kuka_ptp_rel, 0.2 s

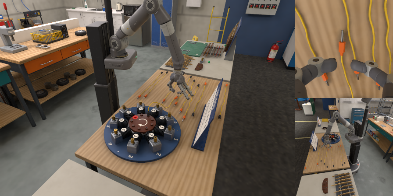R joints 15 40 6 117 -18 25 25, 529 -88 904, 3 -2 -100, 85 -52 3, 24, tips 0 -25 158, 30 124 157, 0 23 160, -30 125 157. Torso joints 872. Base. Camera 525 -1292 1644, -16 82 -56, 98 18 0

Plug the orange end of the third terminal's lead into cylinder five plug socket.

PTP_REL {A1 -1.20, A2 2.25, A3 -0.67, A4 -0.76, A5 0.31, A6 -1.76, A7 1.26}
